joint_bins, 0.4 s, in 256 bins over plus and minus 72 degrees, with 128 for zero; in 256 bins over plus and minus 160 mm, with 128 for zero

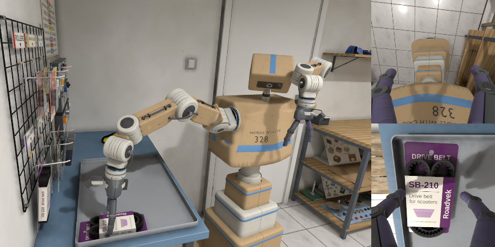R joints 140 52 115 58 31 50 -36, 213 -789 40, -2 -12 -99, -98 18 0, 96, tips 0 -56 146, 0 56 146. L joints 160 -16 -111 81 -50 68 -69, 281 -42 238, 0 0 -100, 0 -100 0, 126, tips 0 75 146, 0 -74 147. Torso joints 384. Base. Camera 917 -932 566, -84 47 -28, 47 88 7

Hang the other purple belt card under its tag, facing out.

128 128 127 130 129 126 127 195 128 128 128 128 128 128 128 128 128 128 128 128 128 255 128 128 128 128 128 128 128 128 128 128
